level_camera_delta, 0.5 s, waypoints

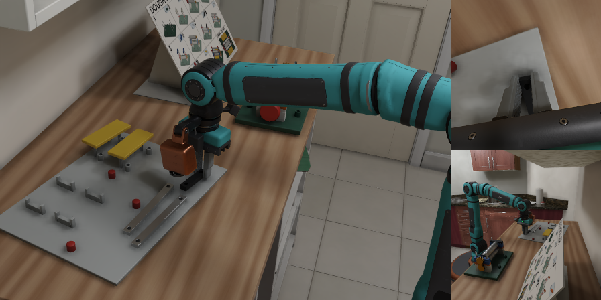R -6 781 1099, 0 100 0, 83 0 -55, 15. Camera 807, 3 55 84, 100 -6 0

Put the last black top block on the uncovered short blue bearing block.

R564409606500541500485
